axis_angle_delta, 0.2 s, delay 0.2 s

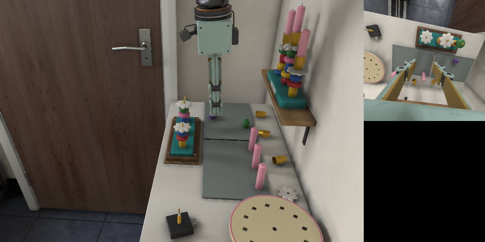R 746 482 194, 8 3 -100, -4 100 2, 61. Base. Camera 711 -254 599, -7 84 -54, 100 8 -1

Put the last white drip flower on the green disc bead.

position: 7.5 -6.9 -1.3; rotation: 0.08 -0.52 0.85 12.1
base: 0.0 0.0 0.0
